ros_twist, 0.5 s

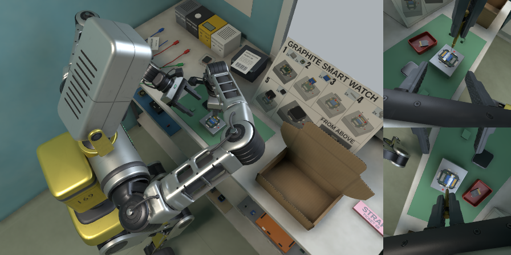R 432 20 125, 0 0 -100, 65 76 0, 8. L 386 96 104, 47 -63 -61, -80 -60 0, 70. Base. Camera 90 -458 1017, 22 45 -86, 85 -52 -5

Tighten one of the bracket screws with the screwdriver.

right_twist: {linear: {x: 0.003, y: 0.001, z: 0.006}, angular: {x: 0.01, y: -0.01, z: -1.40}}
right_gripper: {position: 0.000}
left_twist: {linear: {x: 0.000, y: 0.000, z: 0.000}, angular: {x: 0.00, y: 0.00, z: 0.00}}
left_gripper: {position: 0.070}
cmd_vel: {linear: {x: 0.000, y: 0.000}, angular: {z: 0.000}}
